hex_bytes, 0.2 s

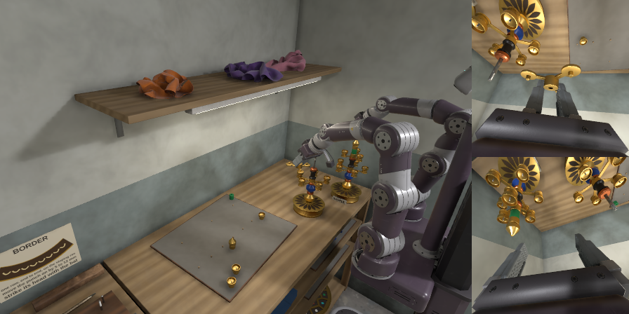R 539 465 1240, -34 79 51, -83 0 -55, 94. L 282 538 1089, -32 80 51, -86 -1 -51, 27. Base. Camera 843, 1 43 90, 100 -2 0

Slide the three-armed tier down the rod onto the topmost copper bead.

7FF7FC80280080080000071B5E978F8767FB885D18800800800
